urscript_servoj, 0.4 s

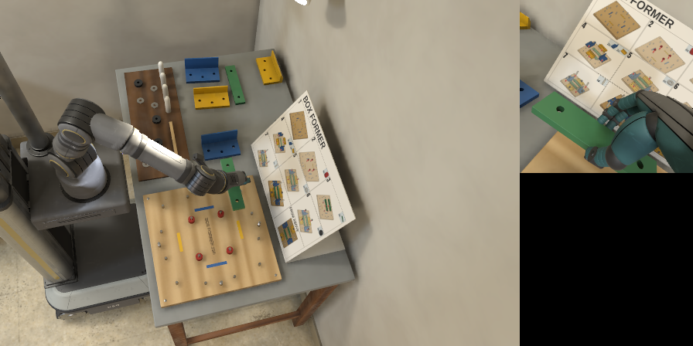R joints 48 15 16 106 43 41 -56, 488 -147 111, 1 28 -96, 100 -1 1, 31, tips 13 17 104, 20 60 106, 5 61 105. Torso joints 432. Base. Camera 285 -765 1375, 20 44 -88, 96 -26 9
servoj([0.8313, 0.2666, 0.2812, 1.8530, 0.7535, 0.7156, -0.9755])
rq_move(156)
set_thumb([0.013, 0.017, 0.104])
set_index([0.020, 0.060, 0.106])
set_middle([0.005, 0.061, 0.105])
set_torso([0.432])
set_base([0.000, 0.000, 0.0000])

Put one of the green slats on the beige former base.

servoj([1.0065, 0.4374, 0.1849, 1.6722, 0.7429, 0.9043, -1.1877])
rq_move(202)
set_thumb([0.014, 0.029, 0.102])
set_index([0.019, 0.054, 0.104])
set_middle([0.005, 0.056, 0.104])
